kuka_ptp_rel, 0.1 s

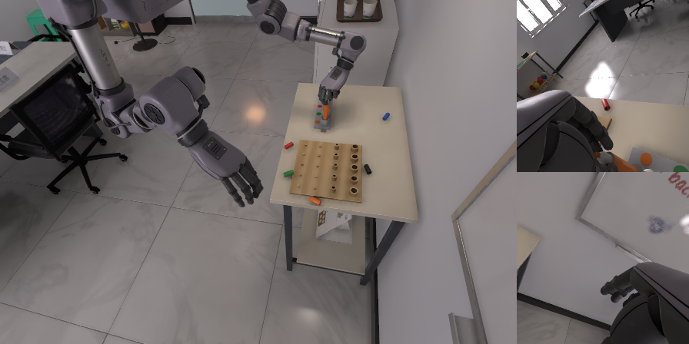R joints -11 4 136 2 -88 3, 380 -280 357, 0 0 -100, 100 0 0, 96, tips 15 -12 123, 26 105 124, 5 106 125, -16 106 122, -40 102 103. L joints 15 21 64 52 -101 -122, 377 372 133, 0 1 -100, 39 92 1, 15, tips 15 -32 124, 22 -62 125, 5 -61 125, -12 -43 56, -28 -40 51. Torso joints 668. Base. Camera 658 -564 849, -38 51 -77, 87 49 -10

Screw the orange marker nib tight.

R: PTP_REL {A1 0.01, A2 -0.05, A3 -0.01, A4 -0.03, A5 0.00, A6 -0.03}
L: PTP_REL {A1 -4.76, A2 2.11, A3 5.28, A4 3.68, A5 7.99, A6 11.47}
L: GRIP(21.4)
L: SET_thumb({thumb_x 0.1, thumb_y -1.4, thumb_z 0.3})
L: SET_index({index_x -0.7, index_y 1.4, index_z 0.0})
L: SET_little({little_x 0.1, little_y 0.2, little_z 2.6})
